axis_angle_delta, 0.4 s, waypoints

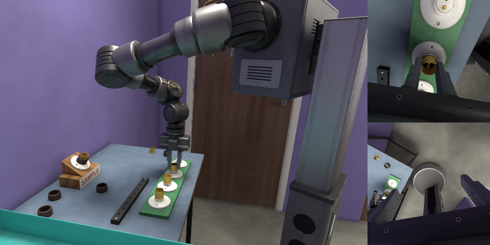R 453 -239 485, 0 0 -100, -26 -97 0, 110. L 339 194 55, 0 0 -100, -85 -52 0, 25. Camera -242 795 453, 65 -72 -26, -74 -68 4

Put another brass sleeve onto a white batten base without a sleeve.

right position: 0.0 0.0 0.0
left position: 0.0 0.0 0.2; gripper: 3.8
